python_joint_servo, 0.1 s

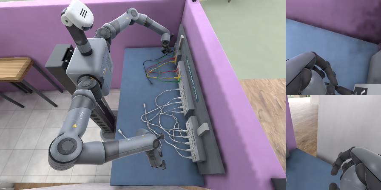R joints 91 111 -121 119 -135 55 -39, 444 -482 142, 40 11 -91, 9 -99 -8, 6, tips 17 31 108, 25 62 109, 6 44 75, -13 40 66. L joints 75 73 -112 63 -84 49 -26, 606 508 73, 60 -9 -80, 58 -63 51, 0, tips 13 -40 107, 24 -49 110, 6 -45 63, -14 -43 57. Torso joints 757. Base. Camera 364 -569 984, -3 53 -85, 100 -1 -4
right.servo_j([1.585, 1.933, -2.106, 2.069, -2.362, 0.961, -0.674])
right.gripper.move(0.006)
right.move_thumb(0.017, 0.031, 0.108)
right.move_index(0.025, 0.062, 0.109)
right.move_middle(0.006, 0.044, 0.075)
right.move_ring(-0.013, 0.040, 0.066)
left.servo_j([1.306, 1.278, -1.946, 1.106, -1.469, 0.849, -0.452])
left.gripper.move(0.000)
left.move_thumb(0.013, -0.040, 0.107)
left.move_index(0.024, -0.049, 0.110)
left.move_middle(0.006, -0.045, 0.063)
left.move_ring(-0.014, -0.043, 0.057)
torso.move(0.757)
base.move(0.000, 0.000, 0.000)

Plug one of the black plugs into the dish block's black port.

right.move_thumb(0.017, 0.030, 0.108)
right.move_index(0.025, 0.063, 0.109)
right.move_middle(0.006, 0.044, 0.074)
left.servo_j([1.300, 1.262, -1.941, 1.082, -1.461, 0.852, -0.461])
left.move_thumb(0.018, -0.046, 0.104)
left.move_index(0.024, -0.041, 0.103)
